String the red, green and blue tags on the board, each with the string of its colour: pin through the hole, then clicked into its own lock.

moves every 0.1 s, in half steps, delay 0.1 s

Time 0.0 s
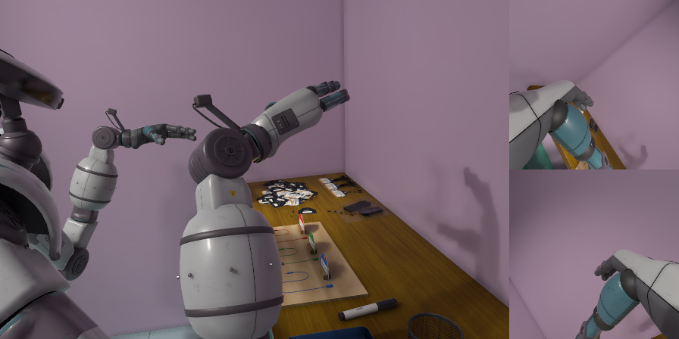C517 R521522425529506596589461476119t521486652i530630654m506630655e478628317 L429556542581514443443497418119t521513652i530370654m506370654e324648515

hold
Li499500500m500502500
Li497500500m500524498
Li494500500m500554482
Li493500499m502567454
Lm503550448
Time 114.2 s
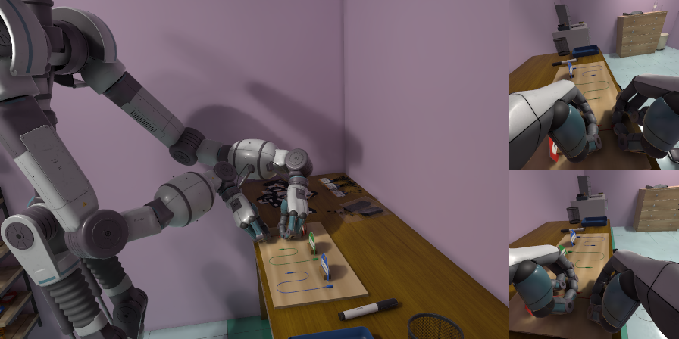C517 R500631497557582500495504400000t525546633i527567636m509556578e396591439 L511634496460591491474498596000t525453633i528434636m508445593e430571576

Lt500493497i501508496m500501496
Lt500492497i501508496
Lm501500496
Lm501500496
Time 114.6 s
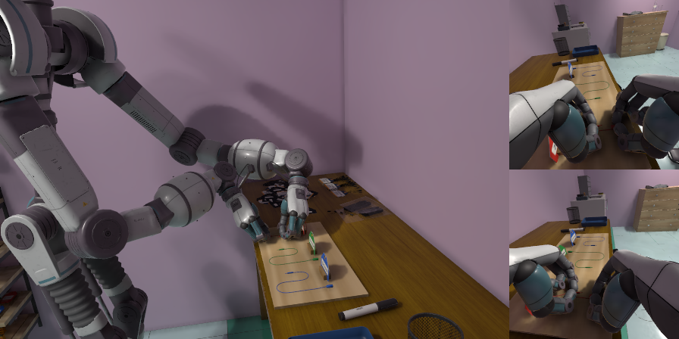C517 R500631497557582500495504400000t525546633i527567636m509556578e396591439 L511634496460591491474498596000t525453633i528435636m508446589e430571576

Li502508495m500500496
Lm500500496
hold
Lm500500496
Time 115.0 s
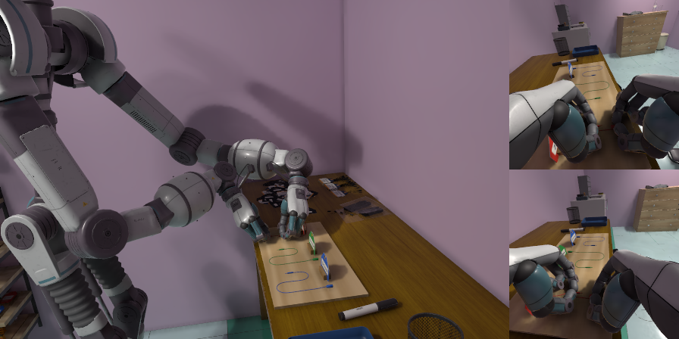C517 R500631497557582500495504400000t525546633i527567636m509556578e396591439 L511634496460591491474498596000t525453633i528435636m509446585e430571576

hold
Lm500500497
hold
Lm500499498
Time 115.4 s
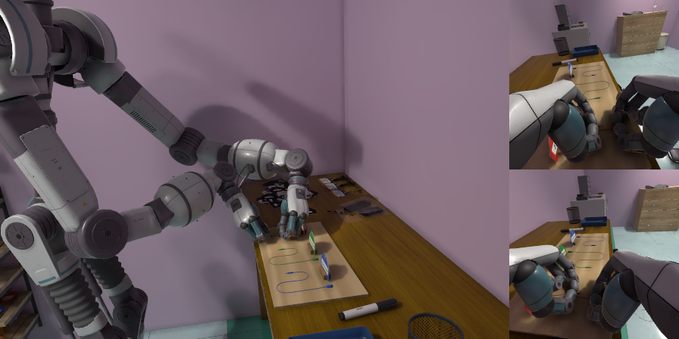C517 R500631497557582500495504400000t525546633i527567636m509556578e396591439 L511634496460591491474498596000t525452633i529435636m509446580e430571576

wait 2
R502502499 L498506501500500504500
R504498495 L498506501499500507500
R510498493 L500506500499500507500
R514498492t501508496i502492495 L500506500499500507500m500499500
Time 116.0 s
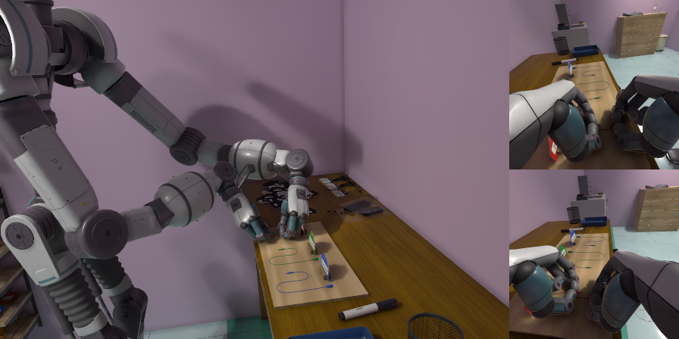C517 R500631497557582500495504400000t525547634i527567636m509556578e396591439 L511634496458590491474497596000t525452632i529435635m509445579e431571576

R513500495t500505498i501494497 L500506500500500509500
R512502498t500504498i501495497 L498506501499500507500
R509506500m500499501 L498506501500500504500
R504506500
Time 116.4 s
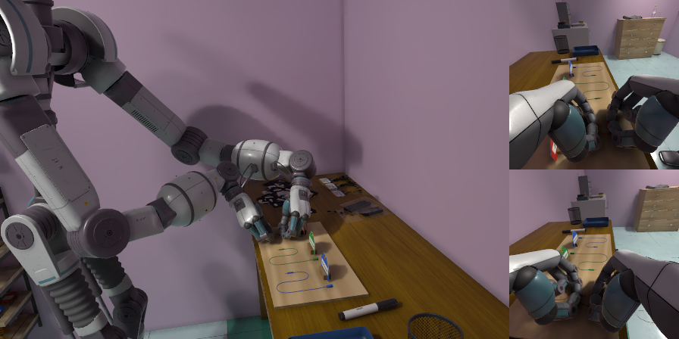C517 R503631496557582500495504400000t524547634i527567636m509556578e398591439 L511634496453588491474496596000t525452632i529435635m509444579e433570574

R500504500
hold
R500504500t500505498i501494497
Rt500506497
Rt501508497i502492496 L498504501500502500500
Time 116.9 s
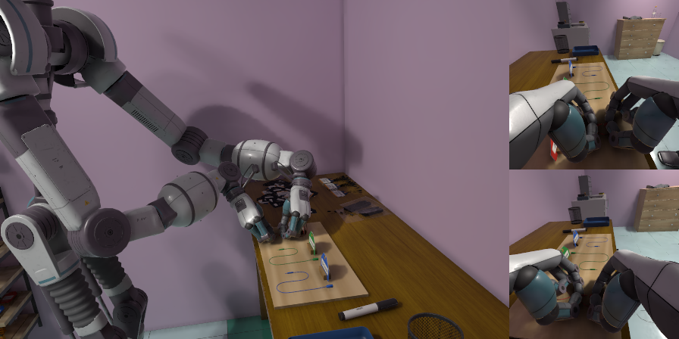C517 R503631496557582500495504400000t524546633i527567636m509555579e398591439 L511634496453588491474496596000t525452632i529435635m509444579e433570574

Rt501508496i502491495 L498504501500504496500
R501504502499500498500t501509496 L497504499500504491500
R501504502500500496500m500501499 L496504500501506486500
L496502500500506484500
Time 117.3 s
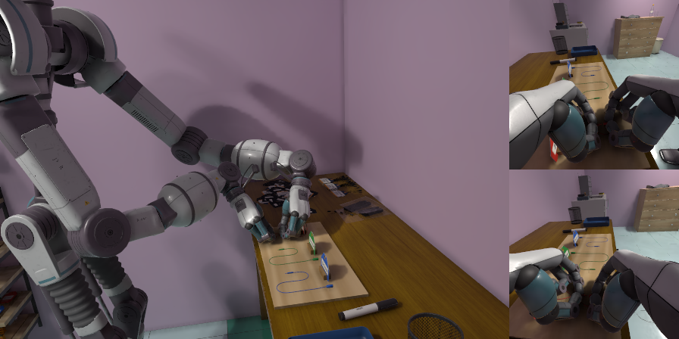C517 R503631496558582500495504400000t525547633i528567636m509555579e398591439 L511634496456589492476497597000t525452632i529435635m509444579e433570574

R502504499501500497500 L497504499500506487500
R503504501 L497504499500504491500
R503504501499500498500 L500504500502502495500
L500504500
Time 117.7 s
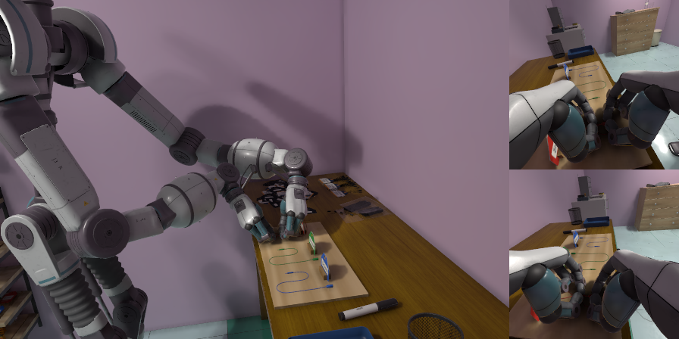C517 R504631496559580500495504400000t525547634i528567636m509556578e397591438 L510634496464593494479498598000t525452632i529435635m509444579e430571577

hold
L498504501
hold
hold
R503504501 L496504500500500500500
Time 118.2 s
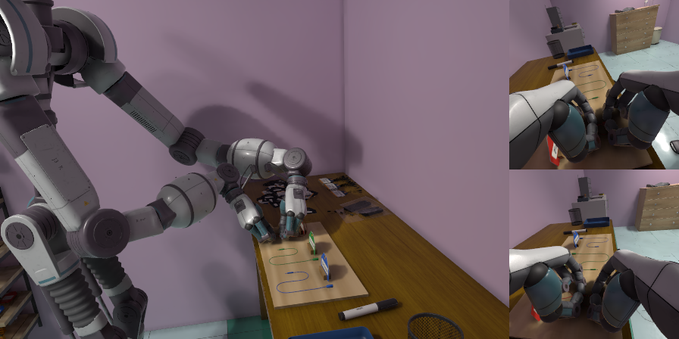C517 R504631496560580500495504400000t524547633i528567636m509556578e397591439 L510634496465594495480498598000t525452632i529435635m509444579e430571577

L496504500499500498500
R504504500 L496504500
hold
hold
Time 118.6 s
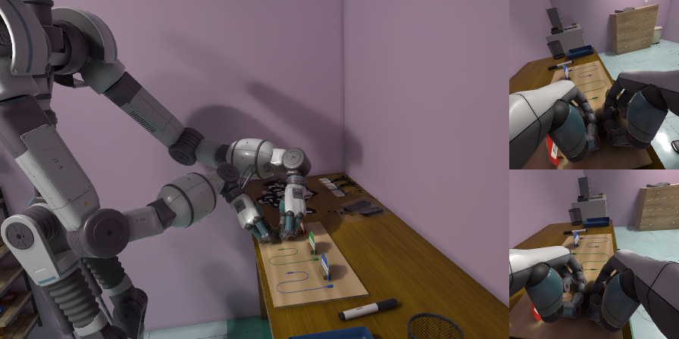C517 R504631496560580500495504400000t524547633i528567636m509556578e397591439 L510634496466594494480499598000t524451632i529435635m509444579e429572578

hold
hold
R505504502 L496504500
hold
hold
R504504500 L496504500
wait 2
Rt502514493i502485491m500499502 L495504498t502488494i502513492m500501501
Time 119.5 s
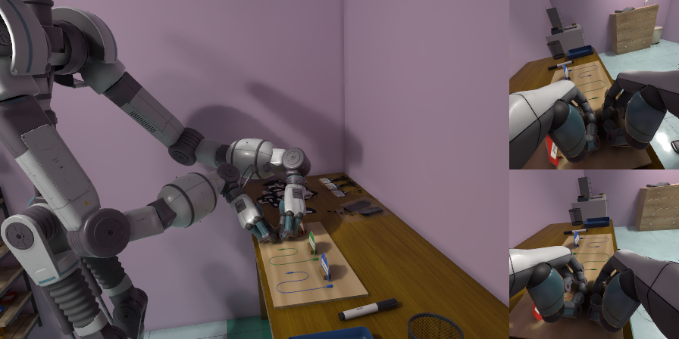C517 R504631496560580500495504400000t524547633i528567636m509556578e397591439 L510634496466594494480499598000t524451632i529435635m509444579e429572578

R507504501t503521488i504479486 L493504499501500502500t504481489i504520486
Rt504522487i504478485m500500501 L493504499499500503500t504480489
Rm500500499 L493506499499500503500t505480488i505521485m500500499
R506506499i504478484 Lm500499499
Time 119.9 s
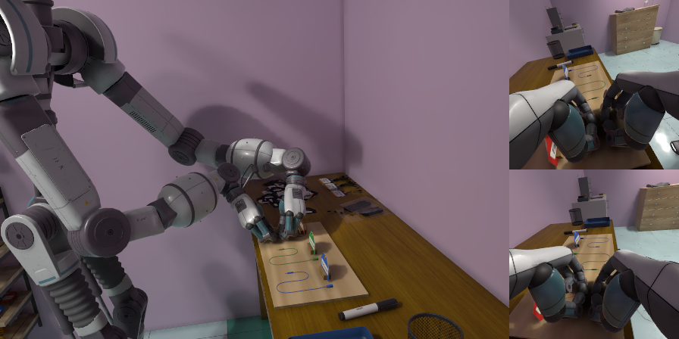C517 R504631496560580500495504400000t522547633i528567637m509556580e398591439 L510634496466594494480499598000t523451632i528435636m509445580e429572578

R508506498m500500499 L492506498499500503500
L490506498500500504500
R511506499 L488506499
R512506498 L487506498
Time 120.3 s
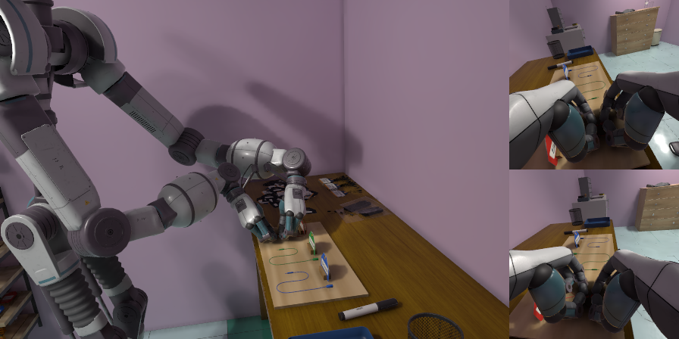C517 R504631496560580500495504400000t522548633i528567637m509556579e398591439 L510634496464593494479499598000t523451632i528435636m509444579e429572577

R515506499
L486506499
R515506499 L486506499
R517506498 L486506499
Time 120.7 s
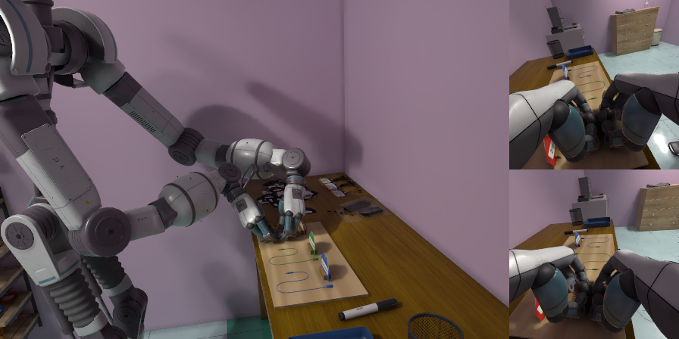C517 R505631497560580500495504400000t521548631i528568637m509556579e398590439 L509634496464593494479498598000t522451632i528435636m509444579e429572578

R517506498 L485506497
R519506497 L483506498
L483506498
R519506497
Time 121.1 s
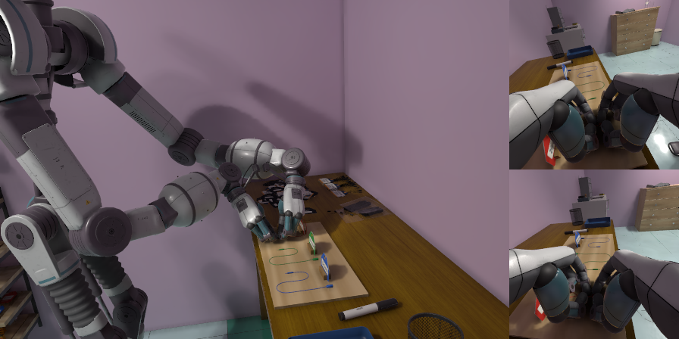C517 R505631497560580500495504400000t520549631i528568637m509556579e398590440 L509634496464593494479498598000t521451632i528435636m509444579e429572578

hold
R514506497 L487506498
R510506497 L490506498
R507506496 L494506497
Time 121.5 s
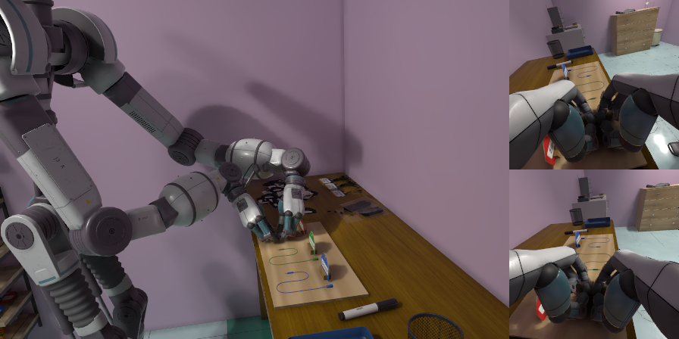C517 R505631497560580500495504400000t519549630i528568637m509556579e398590440 L509634496464593494479498598000t521451632i528435636m509444579e429572578

R505506497 L496506497
L497506499500502500500
R505508497
Re505498493
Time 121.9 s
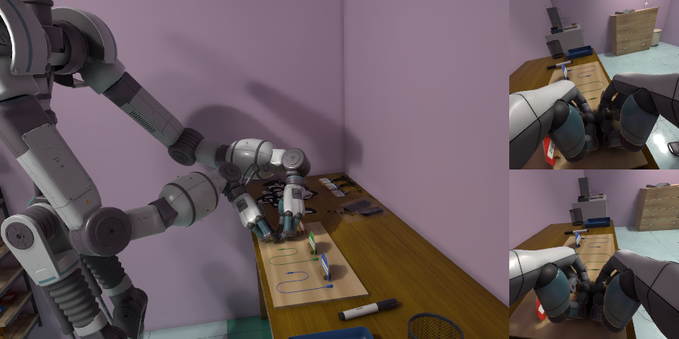C517 R505631497560580500495504400000t520549631i528568637m509556579e398590440 L509634496464593494479498598000t521451632i528435636m509444579e429572578

hold
hold
R503506496t507518491i504478484
Rt507515494i504482488m500500499
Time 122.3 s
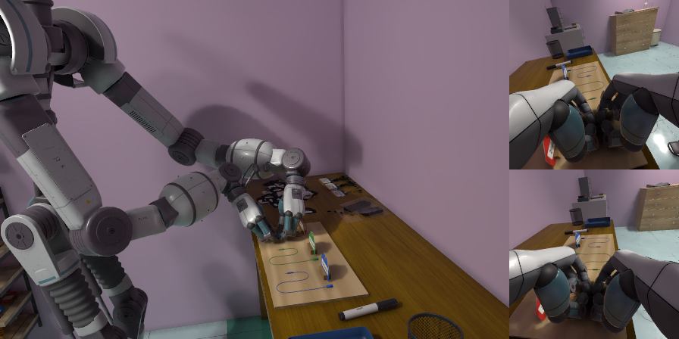C517 R505631497560580500495504400000t520549631i528568637m509556579e399590439 L509634496464593494480498598000t521451632i528435636m509444579e429572578

R501506497t506511496i502485490
R499506498t506507498i502489493
R496506497t505505499i501491494
R499504498t503504499i499493495
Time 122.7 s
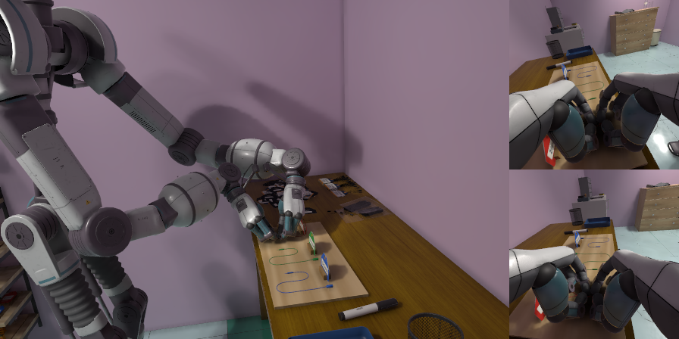C517 R505631497560580500495504400000t521549631i529567637m509556578e398590439 L509634496464593494480498598000t521451632i528435636m509444579e429572578

R497504499t503504499i500494496
R496504500t503504499i501495497m500500501
R496504500
Rt502504499i501496498m500500502 L497506499
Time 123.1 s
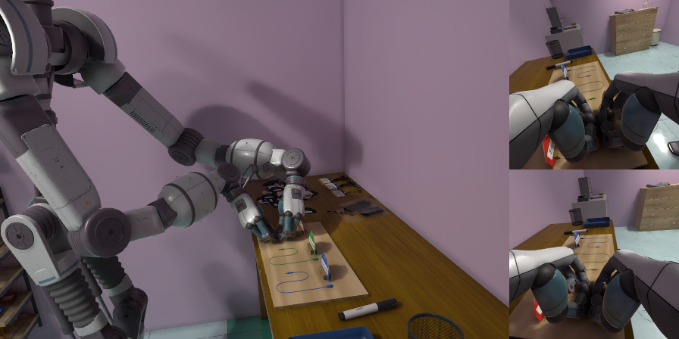C517 R504631496560580500495504400000t522547633i527567637m509556578e398591439 L509634496464593494480498598000t521451632i528435636m509444579e429572578

Rm500500503
Ri501497498m500499503
Rt501503499
Rt500501500i500499500m500500499 L500506500
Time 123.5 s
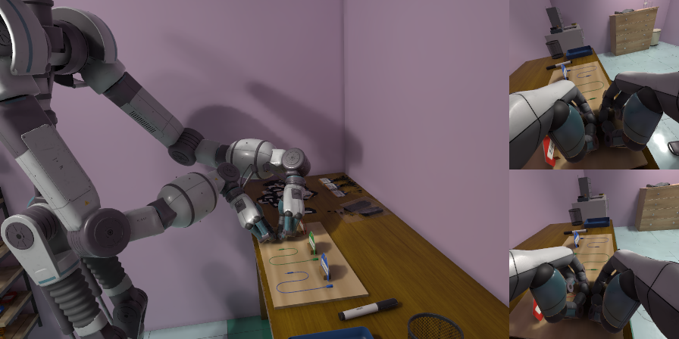C517 R504631496560580500495504400000t522547633i528567637m509555581e398591439 L509634496464593494480498598000t521451632i528435636m509444579e429572578

Rt500499500i499500500m500501498 L502506499
Ri500501500 L504504500
Rt500498500 L505504502
Rt500498500i500502500 L505506502
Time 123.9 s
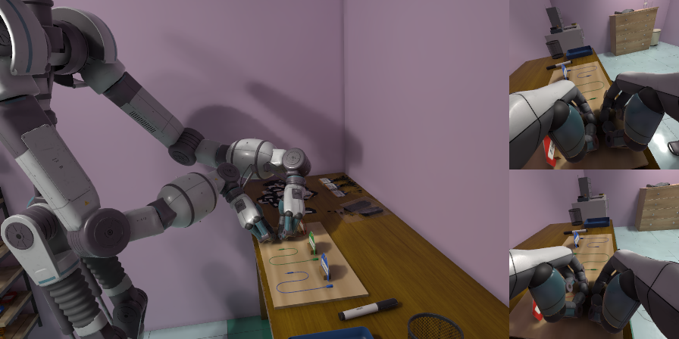C517 R504631496560580500495504400000t522546633i528568637m509556580e398591439 L509634496464593494480498598000t521451632i528435636m509444579e429572577

R500500500t499496500i499504500
R500496500t500491501i499508500m500499504
R500492500t501492500i499508499m500498508
R498494501t502496500i499505499m500498509
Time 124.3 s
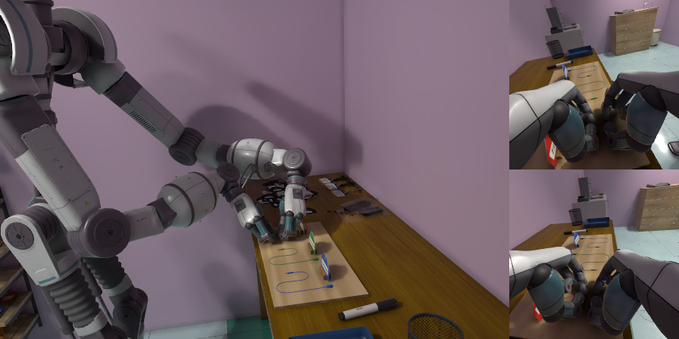C517 R504630496560580500495504400003t522541633i527574636m509555582e398591439 L509634496464593494480498598000t521451632i528435636m509444579e430572577

R497498499t502501500m500500507
Rm499501505
Rm499501504
hold
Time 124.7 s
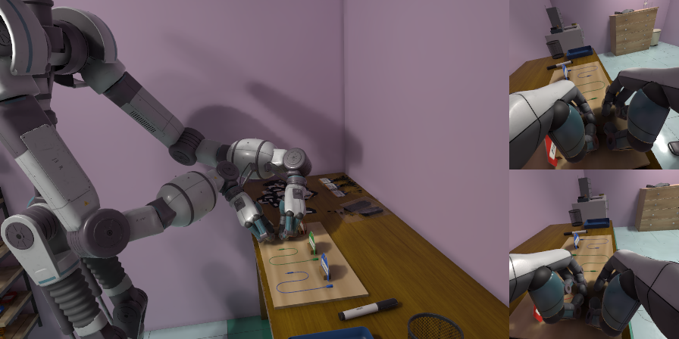C517 R504629496560580500495504400005t524540633i526577636m509554591e397591438 L509634496464593494480498598000t521451632i528435636m509444579e430572577

hold
R496502502501502502500
R495504503500504504500
R497508504
R501510502
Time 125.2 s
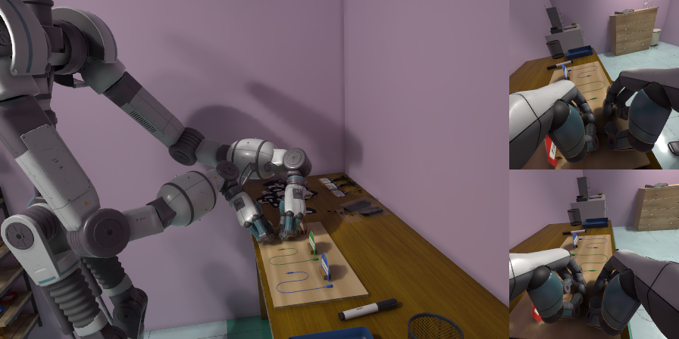C517 R503630496559581499494504400005t524540633i526577636m508555593e397591439 L509634496464593494480498598000t521451632i528435636m509444579e430572577

R500510500
R499508498
hold
hold
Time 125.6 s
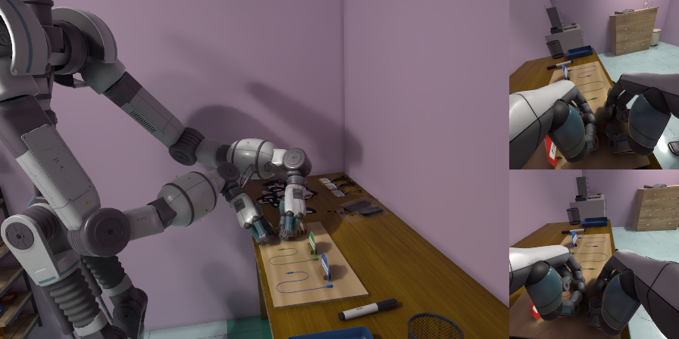C517 R503631497559581499493504400005t524540633i526577635m508555593e397591440 L509634496464593494480498598000t521451632i528435636m509444579e430572577

hold
R500504500t500503500i500497500
Rt500504500i501495500
Rt500504500
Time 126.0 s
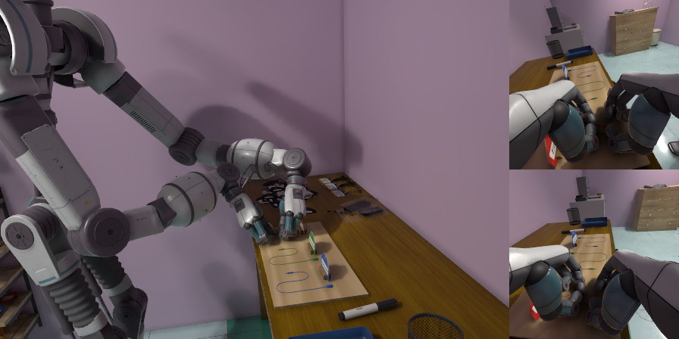C517 R503631497558581499493504400003t524541633i526576635m508555593e397591440 L509634496464593494480498598000t521451632i528435636m509444579e430572577

Rt500503500i501495500
Rt499503500i500495500
hold
Rt499503500i500495500
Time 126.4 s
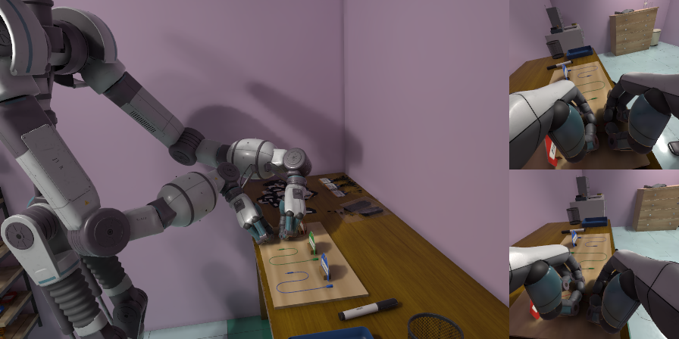C517 R503631497558581499493504400000t525545633i527569635m508555593e397591440 L509634496464593494480498598000t521451632i528435636m509444579e430572577

Rt500503500i501495500
Rt499500500i500498500
Rt500503499i501497498m500500499
Rt500506497i501494496m501500496
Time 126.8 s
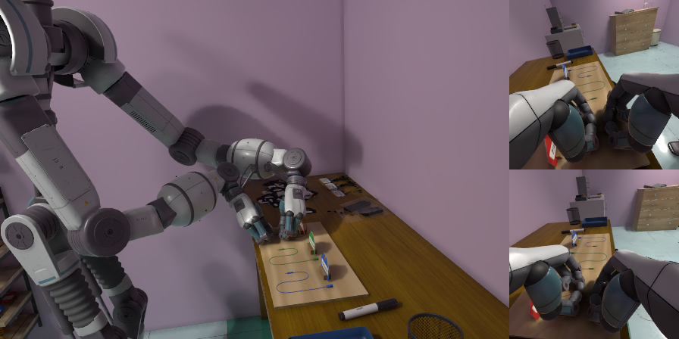C517 R503631497558581499493504400000t525546633i528567636m508555593e397591440 L509634496464593494480498598000t521451632i528435636m509444579e430572577

Rt501509496i502491495
Rm500500496
Rm500500496
Rm500500496
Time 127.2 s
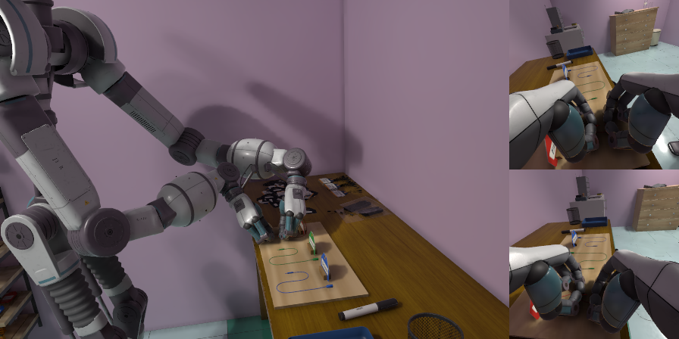C517 R503631497558581499493504400000t525546633i528567636m509555588e397591440 L509634496464593494480498598000t521451632i528435636m509444579e430572577

Rm500500496
hold
Rm500500496
hold
Rm500500496
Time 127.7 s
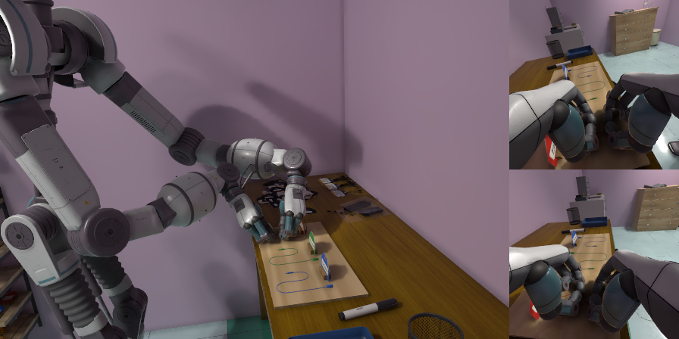C517 R503631497558581499493504400000t525546633i528567636m509555583e397591440 L509634496464593494480498598000t521451632i528435636m509444579e430572577

hold
hold
Rt500507497i501493496m500501500
Rt500502498i500500498m500500505
Rt499496499i499507499m500499511
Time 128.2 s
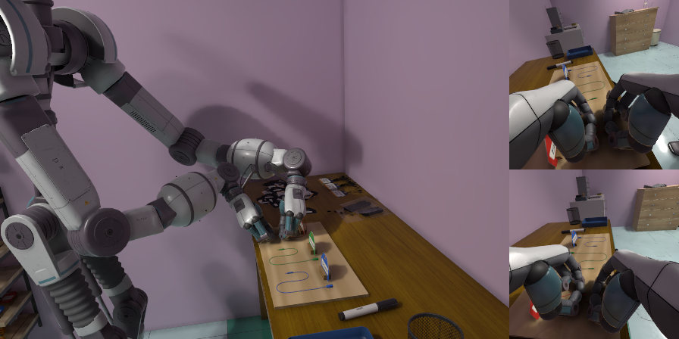C517 R503631497558581499493504400000t525546633i529567636m509555579e397591440 L509634496464593494480498598000t521451632i528435636m509444579e430572577

Rt499494500i498510500m500500510
Rt499493501i498510500m500501508
Rt499494502i498506501m500500504
hold
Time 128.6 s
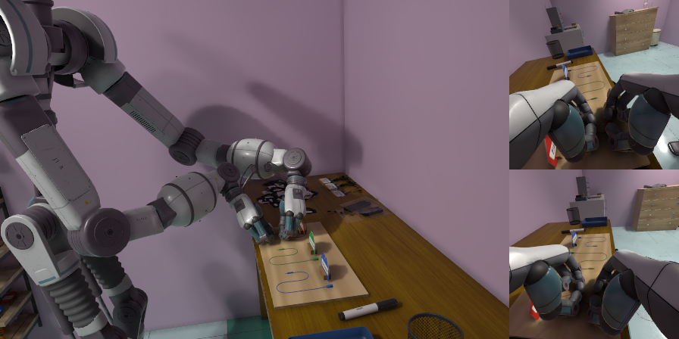C517 R503631497558581499493504400002t524542632i527575635m509555590e397591440 L509634496464593494480498598000t521451632i528435636m509444579e430572577

Rt499496501i499502501
hold
hold
hold
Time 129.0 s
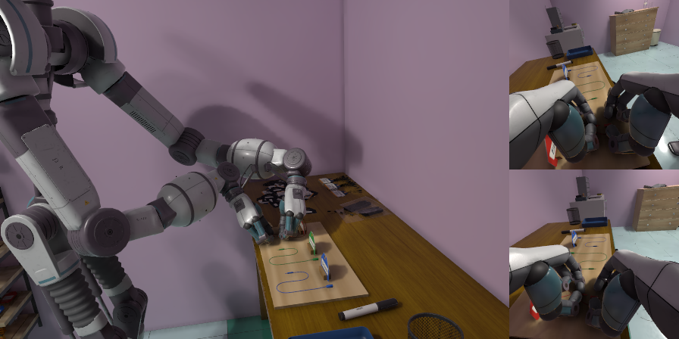C517 R503631497558581499493504400006t524539633i526577635m509554592e397591440 L509634496464593494480498598000t521451632i528435636m509444579e430572577

R500502500t499499501
R500498500
R500494500t500500501
R499494498t500503499i500499499
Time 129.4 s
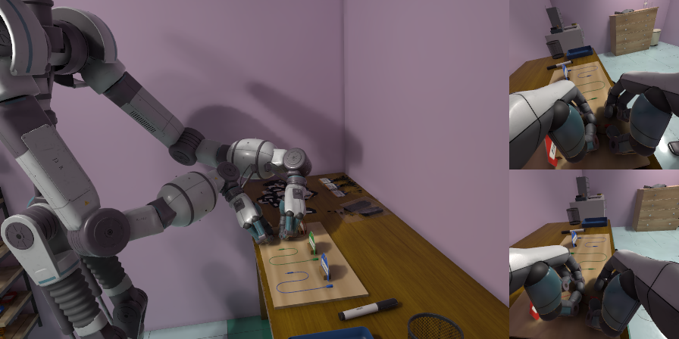C517 R502631497558581499493504400008t523537634i526578636m509554592e397591440 L509634496464593494480498598000t521451632i528435636m509444579e430572577

R496496497t501505498i501496498m500500498
R496502497t500502500i500499500m500500501
R497510499t500501500i500499500m499500500
R499512498t500503499i500497499m500500497e503500496
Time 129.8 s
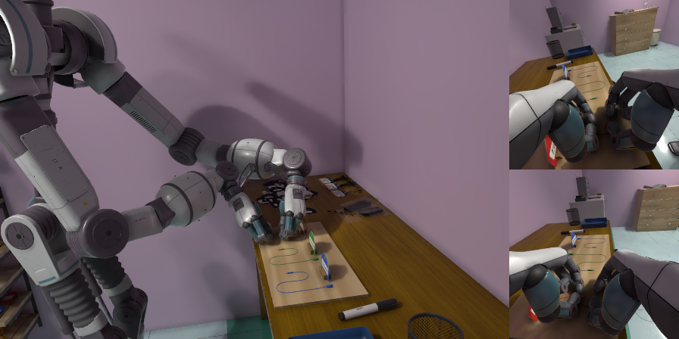C517 R502630496558581499493504400003t524541633i527576635m509554592e396591439 L509634496464593494480498598000t521451632i528435636m509444579e430572577

Rt500499500i500500501m500500501
Ri500501501
hold
Rt500498501
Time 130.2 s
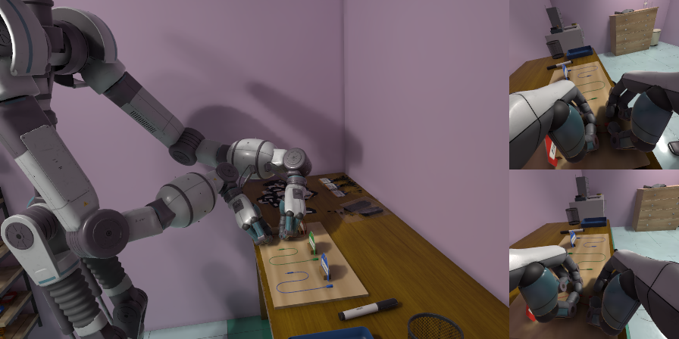C517 R502631496558581499493504400002t524541632i527575635m509554592e397591439 L510634496464593494480498598000t521451632i528435636m509444579e430572577

R501502502t500498501i499502501
R502500504i499502501
Ri499503501
R502504504
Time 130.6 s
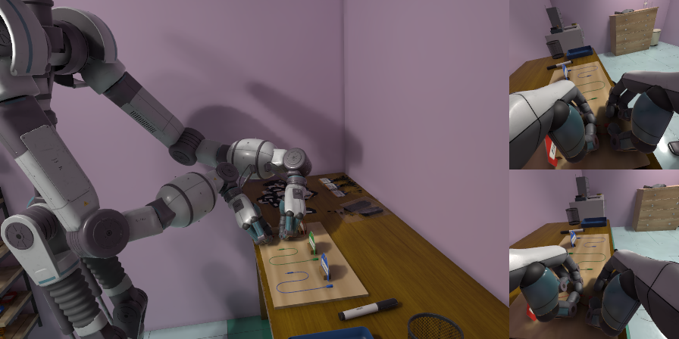C517 R502631496558581499493504400005t524540633i526577635m509554593e397591439 L509634496464593494480498598000t521451632i528435636m509444579e430572577

R503506501
hold
hold
Rt499504500i500497500
Rt500505500i501496500
